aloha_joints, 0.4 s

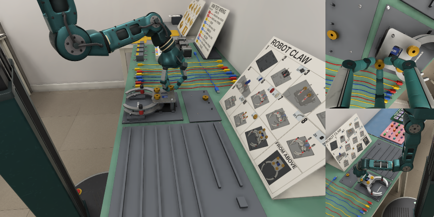R joints -4 -4 102 -26 -69 -136, 407 -23 68, -2 0 -100, -80 60 2, 25, tips 0 -21 151, 18 10 151, -18 11 152. Torso joints 811. Base. Camera 17 -581 446, 43 69 -58, 84 -54 -2
[-0.068, -0.069, 1.786, -0.462, -1.207, -2.378, 0.17, 0.000, -0.021, 0.151, 0.018, 0.010, 0.151, -0.018, 0.011, 0.152, 0.811, 0.000, 0.000, 0.000]

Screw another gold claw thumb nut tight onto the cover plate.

[0.023, -0.115, 1.830, -0.158, -1.036, -2.898, 0.00, 0.000, -0.003, 0.143, -0.004, -0.002, 0.139, 0.004, -0.002, 0.139, 0.811, 0.000, 0.000, 0.000]
